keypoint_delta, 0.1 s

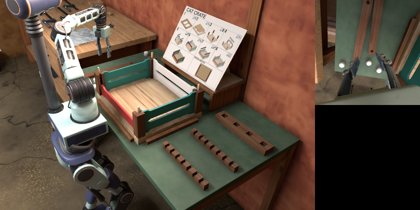R -350 826 1734, 1 100 -2, 87 -1 -49, 62. Base. Camera 1001, 0 58 81, 100 0 0

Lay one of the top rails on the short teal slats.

R503552534513500520485501484 B500500500
